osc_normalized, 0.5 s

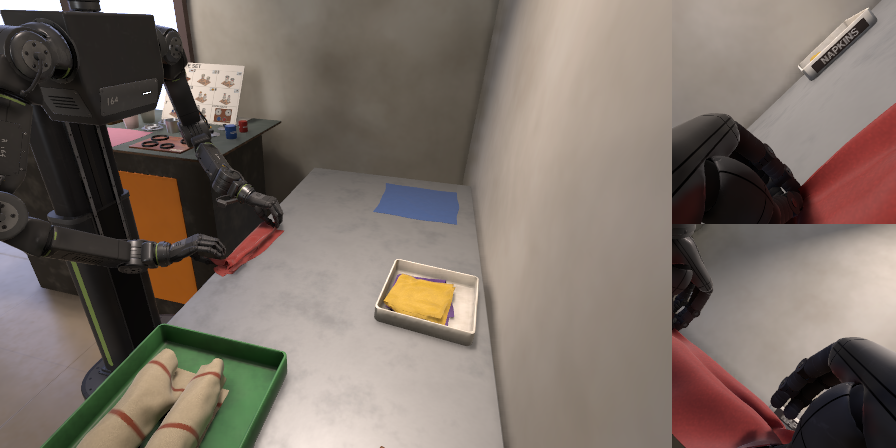R 348 -69 821, 71 38 -60, 53 28 80, 29, tips 13 18 105, 17 59 105, 3 59 105, -11 59 102, -23 62 92. L 427 134 821, 44 -2 -90, -90 5 -44, 0, tips 14 -38 102, 16 -48 105, 3 -45 104, -11 -42 102, -23 -44 92. Base. Camera 858 -811 1383, -21 85 -48, 97 25 3

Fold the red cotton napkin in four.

[-0.037, -0.023, -0.037, -0.010, 0.024, -0.104, 0.76, 0.001, 0.046, 0.001, 0.000, -0.060, 0.001, 0.000, -0.049, 0.001, 0.000, -0.049, 0.000, -0.001, -0.051, 0.000, 0.000, 0.000, 0.000, 0.000, 0.000, 0.000, 1.00, 0.000, 0.000, 0.000, 0.000, 0.000, 0.000, 0.000, 0.000, 0.000, 0.000, 0.000, 0.000, 0.000, 0.000, 0.000, 0.000, 0.000, 0.000]
